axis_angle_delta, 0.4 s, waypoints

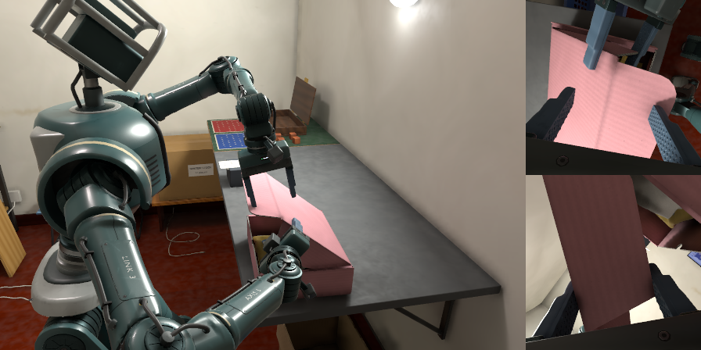R 416 -112 168, 27 95 -15, -63 6 -78, 70. L 395 -79 256, 20 -2 -98, -98 8 -21, 82. Base. Camera 202 -875 666, 19 90 -40, 98 -21 0

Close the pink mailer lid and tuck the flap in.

right position: 0.1 0.0 0.2; rotation: 0.12 0.97 -0.22 1.0; gripper: 6.5
left position: -0.1 0.0 -2.5; rotation: 0.41 0.57 -0.71 0.2; gripper: 8.3
base: 0.0 0.0 0.0
